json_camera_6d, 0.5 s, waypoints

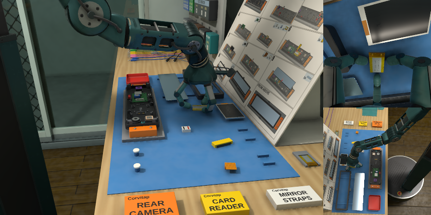R 117 4 884, 2 91 41, -58 35 -74, 48, tips 0 -33 137, 28 16 137, -28 16 137. Base. Camera 370, -2 -91 -41
{"arm": {"position": [0.117, 0.004, 0.884], "rotation": [0.816, 0.222, -0.534, -0.578, 0.349, -0.738], "gripper": 0.048, "thumb": [0.000, -0.033, 0.137], "index": [0.028, 0.016, 0.137], "middle": [-0.028, 0.016, 0.137]}, "base": [0.000, 0.000, 0.000]}

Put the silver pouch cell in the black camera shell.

{"arm": {"position": [0.118, 0.005, 0.885], "rotation": [0.807, 0.227, -0.545, -0.589, 0.346, -0.730], "gripper": 0.022, "thumb": [0.000, -0.021, 0.133], "index": [0.015, 0.009, 0.132], "middle": [-0.016, 0.009, 0.133]}, "base": [0.000, 0.000, 0.000]}
